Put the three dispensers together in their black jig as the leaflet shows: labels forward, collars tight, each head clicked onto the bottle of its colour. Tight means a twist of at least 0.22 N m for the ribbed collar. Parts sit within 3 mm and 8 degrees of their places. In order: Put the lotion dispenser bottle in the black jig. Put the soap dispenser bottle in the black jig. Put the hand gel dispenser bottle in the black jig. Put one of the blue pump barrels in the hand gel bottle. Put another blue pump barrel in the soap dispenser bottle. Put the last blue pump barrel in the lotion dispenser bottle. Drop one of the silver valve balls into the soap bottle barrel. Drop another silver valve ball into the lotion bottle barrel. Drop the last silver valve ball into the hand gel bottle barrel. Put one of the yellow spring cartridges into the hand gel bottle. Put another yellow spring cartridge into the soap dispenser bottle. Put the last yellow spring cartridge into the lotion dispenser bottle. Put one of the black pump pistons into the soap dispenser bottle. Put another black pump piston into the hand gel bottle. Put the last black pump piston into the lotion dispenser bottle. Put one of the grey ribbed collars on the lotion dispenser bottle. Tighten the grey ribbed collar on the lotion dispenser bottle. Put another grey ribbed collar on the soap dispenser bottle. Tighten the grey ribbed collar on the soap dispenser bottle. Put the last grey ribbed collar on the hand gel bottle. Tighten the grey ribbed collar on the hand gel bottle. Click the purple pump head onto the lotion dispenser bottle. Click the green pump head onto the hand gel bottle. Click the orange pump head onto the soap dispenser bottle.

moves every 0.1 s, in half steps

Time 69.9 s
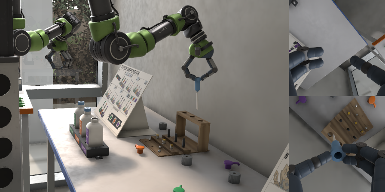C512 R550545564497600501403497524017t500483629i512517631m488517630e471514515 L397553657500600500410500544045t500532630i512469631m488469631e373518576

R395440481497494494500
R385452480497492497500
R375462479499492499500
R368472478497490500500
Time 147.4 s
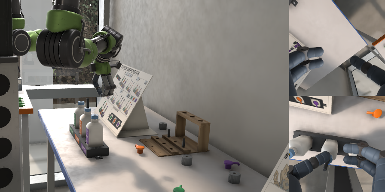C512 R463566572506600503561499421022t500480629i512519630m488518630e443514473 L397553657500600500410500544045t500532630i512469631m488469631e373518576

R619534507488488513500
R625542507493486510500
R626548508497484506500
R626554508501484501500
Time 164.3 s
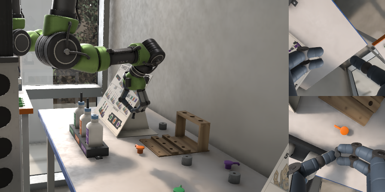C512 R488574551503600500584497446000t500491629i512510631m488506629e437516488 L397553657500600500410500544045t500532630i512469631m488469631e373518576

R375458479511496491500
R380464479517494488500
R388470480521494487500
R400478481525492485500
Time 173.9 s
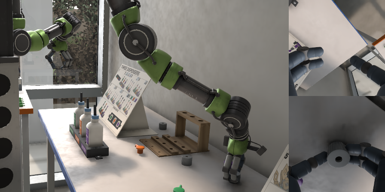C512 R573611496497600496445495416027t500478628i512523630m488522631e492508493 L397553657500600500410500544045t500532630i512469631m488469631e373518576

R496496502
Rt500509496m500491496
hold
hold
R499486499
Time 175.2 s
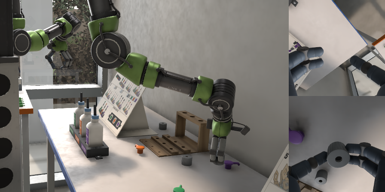C512 R559598504500600498468498405027t500478628i512522631m488522631e471516496 L397553657500600500410500544045t500532630i512469631m488469631e373518576

R394446557503448500500
R387446559503446500500
R386446561501444501500
R383448561501442501500
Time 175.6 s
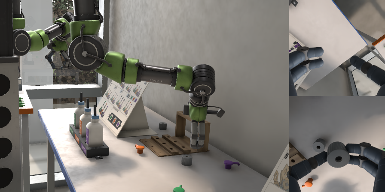C512 R543590513501600499494499400027t500478628i512522631m488522631e455518499 L397553657500600500410500544045t500532630i512469631m488469631e373518576

R382448559501442501500
R380450558500442503500
R382450556500442503500
R382452556499440504500
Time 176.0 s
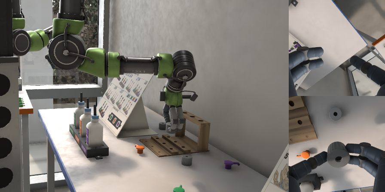C512 R523582523501600499528499404027t500478628i512522631m488522631e440517497 L397553657500600500410500544045t500532630i512469631m488469631e373518576

R380454555500440506500
R377454552499442507500
R376456548497444506500
R374456544499444504500t500508497i500491496
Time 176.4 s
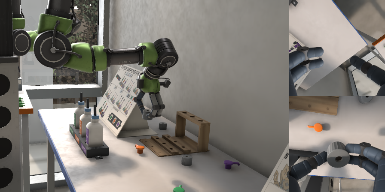C512 R501573533499600498562498421027t500478628i512522631m488522631e431516492 L397553657500600500410500544045t500532630i512469631m488469631e373518576

R375458540497446503500
R377460533499448501500
R379464527500450500500
R383468520501454499500
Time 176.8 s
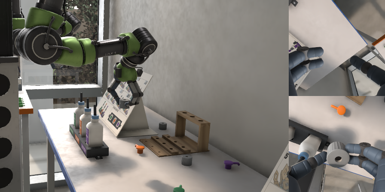C512 R480566539501600496583497444027t500478629i512522630m488522630e425513480 L397553657500600500410500544045t500532630i512469631m488469631e373518576

R389472517503458497500
R398478509504462496500
R410482506504466496500
R424490503504472496500
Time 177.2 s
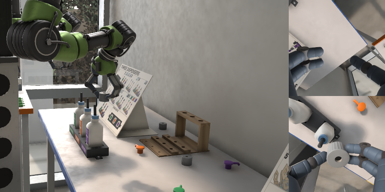C512 R463561541505600497593495464027t500478629i512522630m488522630e428509466 L397553657500600500410500544045t500532630i512469631m488469631e373518576

R441496502503478497500
R463500501501486499500
R482500499
hold
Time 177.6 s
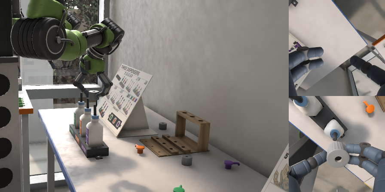C512 R455561542507600499596493474027t500478629i512522630m488522630e433508460 L397553657500600500410500544045t500532630i512469631m488469631e373518576

hold
hold
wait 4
R500502500
hold
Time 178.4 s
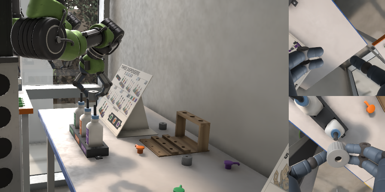C512 R455561542506600499596493474027t500478629i512522630m488522630e433508460 L397553657500600500410500544045t500532630i512469631m488469631e373518576

hold
hold
R503516511498500496500t500509497m500491495
R505532521498500493500
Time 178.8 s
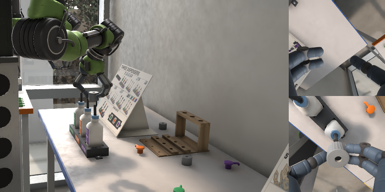C512 R455562543508600498596492474027t500477629i512522630m488521630e433508460 L397553657500600500410500544045t500532630i512469631m488469631e373518576

R505546521
R502548513
R502544504
R499536499
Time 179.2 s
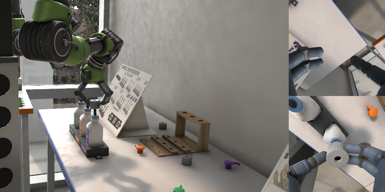C512 R456570545509600498596490474027t500477629i512522630m488521630e436509462 L397553657500600500410500544045t500532630i512469631m488469631e373518576

R499526499
R499518499
R499514499
R499510499
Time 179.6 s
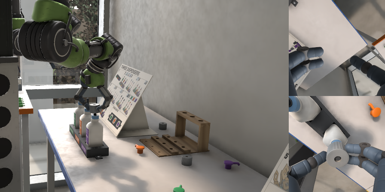C512 R456574545510600498596490474027t500477629i512522630m488521630e436509462 L397553657500600500410500544045t500532630i512469631m488469631e373518576

hold
hold
hold
hold
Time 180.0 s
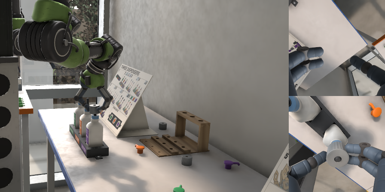C512 R456574545509600498596490474027t500477629i512522630m488521630e436509462 L397553657500600500410500544045t500532630i512469631m488469631e373518576

R503508497506500503500t500511496i500491496m500490495
R504514496509500505500t500511495i500490496
R504518496
R501518499
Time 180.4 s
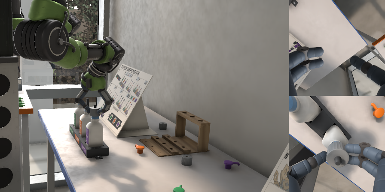C512 R456576545507600501596493474027t500477629i512522630m488521630e434509462 L397553657500600500410500544045t500532630i512469631m488469631e373518576

R500518500
R499518499
R499516499
R499514499
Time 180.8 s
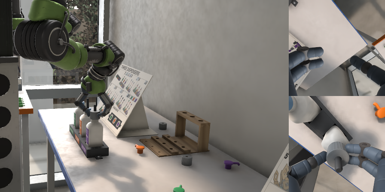C512 R456579545507600502596494474027t500477629i512522630m488521630e434509462 L397553657500600500410500544045t500532630i512469631m488469631e373518576

R500512500
R499512499500506500500
R499506499500536500500
R500506497500570500500
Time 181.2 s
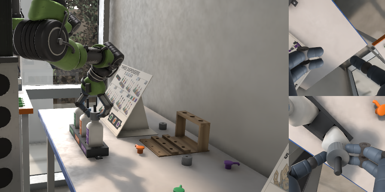C512 R456580545507600501593493464027t500478629i512522630m488522629e433509462 L397553657500600500410500544045t500532630i512469631m488469631e373518576

R500506497500596500500
R499506499501606501500
R499506499503610500500
R500506497501610499500
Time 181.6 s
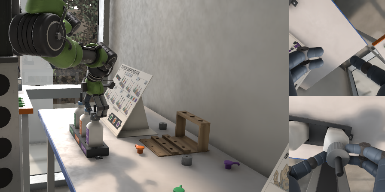C512 R456580545507600496555493417027t500478629i512522630m488522629e434505455 L397553657500600500410500544045t500532630i512469631m488469631e373518576

R500506497501606499500
R499506499503598500500
R499504501503576500500
R500504500503544500500
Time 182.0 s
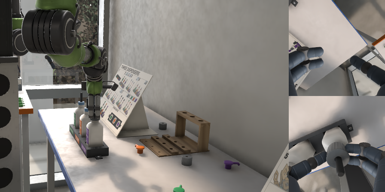C512 R456581545504600493506493400027t500478629i512522630m488522629e442503449 L397553657500600500410500544045t500532630i512469631m488469631e373518576

hold
R499504499501506499500
hold
hold
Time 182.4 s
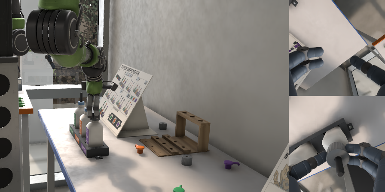C512 R456580546504600494502494400027t500478629i512522630m488522629e444503448 L397553657500600500410500544045t500532630i512469631m488469631e373518576

hold
Rt500508497i500493497m500492497
R500502497500496500500t500502499i500498499m500498499
R501502496492470500500t500499500i500501500m500501500
R501502496485440502500t500498500i500502500m500502500
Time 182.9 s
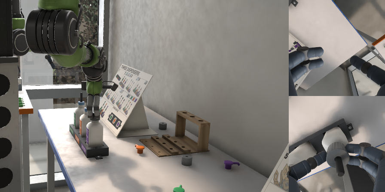C512 R456581545504600494503493400028t500477629i512522630m488522629e444503449 L397553657500600500410500544045t500532630i512469631m488469631e373518576

R501502499477414501500t500497500i500503500m500504500
R500500500474390495500t500496500i500505500m500505500
R499498501474374487500t500492500i500508500m500509501
R499498501477364481500t500494500i500506500m500506501
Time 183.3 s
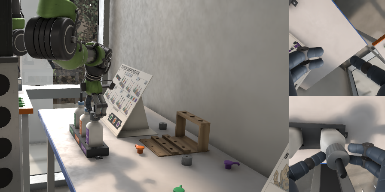C512 R457581545515598484559478422039t500471629i512528630m488528630e442508457 L397553657500600500410500544045t500532630i512469631m488469631e373518576

R499498501482360478500
R499498499490358485500i500501500
R500498497494356492500
R497500497499356499500
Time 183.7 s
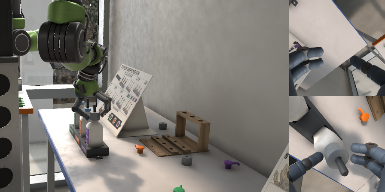C512 R458580545534594498594465492046t500468629i512531631m488531630e447509460 L397553657500600500410500544045t500532630i512469631m488469631e373518576

R499500499500356500500
R499500499499356501500
R499500499499356501500
R497500500499356501500
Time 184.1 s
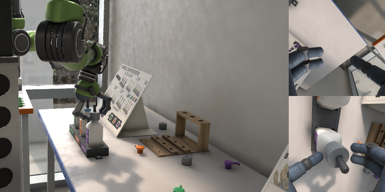C512 R458581545527594522574465557046t500468629i512531631m488531630e446509459 L397553657500600500410500544045t500532630i512469631m488469631e373518576

R499500499500356500500
R499500499499356499500
R497500497499356499500
R497498497499354499500
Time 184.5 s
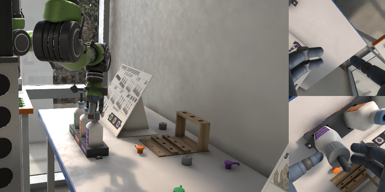C512 R457581546498594535496465594046t500468629i512531631m488531630e444509459 L397553657500600500410500544045t500532630i512469631m488469631e373518576

R499498499499354499500
R500500497499354499500
R500500497499356499500
R500500497499356499500
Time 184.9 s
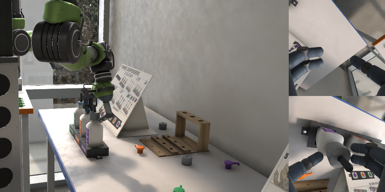C512 R456581546472594521427465558046t500468629i512531631m488531630e444510461 L397553657500600500410500544045t500532630i512469631m488469631e373518576

R500500497501356499500
R500500497501356499500
R499500499501356499500
R499498499501356499500
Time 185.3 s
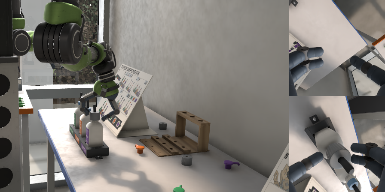C512 R456581545466594493408465483046t500468629i512531631m488531630e444510462 L397553657500600500410500544045t500532630i512469631m488469631e373518576

R500498500501354499500
R501500499501356499500
R501500499501366499500t500504500i500495500m500495500
R501502499501408499500
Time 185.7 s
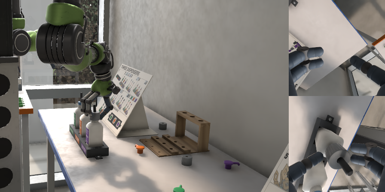C512 R456581545483594470451465420045t500468629i512531631m488530630e446511462 L397553657500600500410500544045t500532630i512469631m488469631e373518576

Rt500504500i500495500m500495500
R500502500501484501500t500504500i500495500m500495500
R499500499t500504500i500495500m500495500
Rt500504500i500495500m500495500
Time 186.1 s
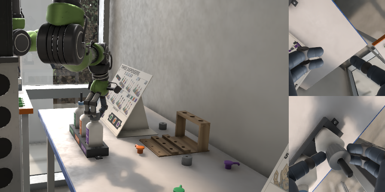C512 R456581545489594468469466411034t500474629i512524630m488524630e446511462 L397553657500600500410500544045t500532630i512469631m488469631e373518576

Rt500499500i500495500m500501500
Rt500501500i500499500m500499500
Rt500506497i500497498m500496498
Rt500511495i500495497m500492497
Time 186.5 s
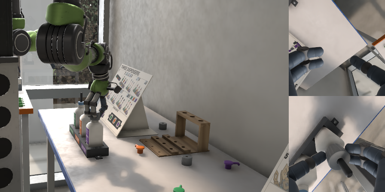C512 R456581545489594468469466411032t500474629i512522631m488524631e445511462 L397553657500600500410500544045t500532630i512469631m488469631e373518576

R500502497499528499500t500508497i500495498m500494498
R500502497499572499500t500508497i500495498m500494498
R500502497500612500500
R500502497500632500500i500494498
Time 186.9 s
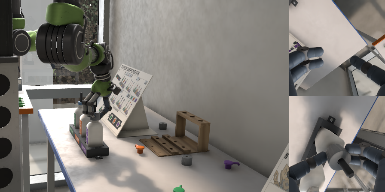C512 R456581545479594473442466427029t500476628i512522630m488523630e445511462 L397553657500600500410500544045t500532630i512469631m488469631e373518576

R500502497500638500500
R500500497499640499500m500493497
R501500499499640499500t500509496i500493497m500492497
R500502500499640499500t500510496i500492497m500491497
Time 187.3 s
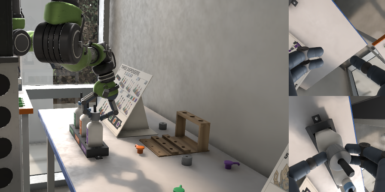C512 R456581545466594493408465483029t500476628i512522630m488523630e444510461 L397553657500600500410500544045t500532630i512469631m488469631e373518576

R500502500500640500500t500511495i500492496m500491496
R500500500500640500500i500491496m500490496
R500500500500640500500
R501500499499640499500
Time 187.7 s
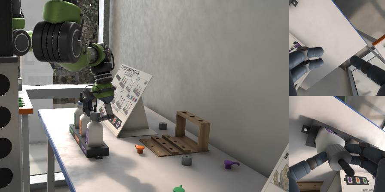C512 R456581546474594523431465563029t500477628i512522630m488523630e444509460 L397553657500600500410500544045t500532630i512469631m488469631e373518576

R500500497500640500500
R500500497499640501500
R499502499499640501500
R499502499499640501500
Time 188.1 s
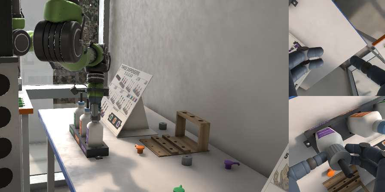C512 R457581546500594534499466594028t500477628i512521630m488523630e445509459 L397553657500600500410500544045t500532630i512469631m488469631e373518576

R499502499500640500500
R499500499501642501500
R499500499501642501500
R499502499501642501500
